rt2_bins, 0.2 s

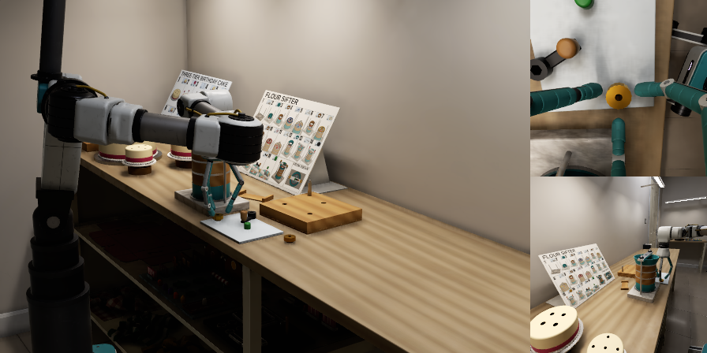R 438 -11 39, 0 0 -100, -97 26 0, 41, tips 0 -27 200, 23 13 200, -23 13 199. Base. Camera 4 -1943 674, 27 93 -26, 96 -28 0

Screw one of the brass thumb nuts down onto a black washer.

0 128 128 121 128 128 128 201 128 131 128 126 127 128 129 127 128 128 128 128
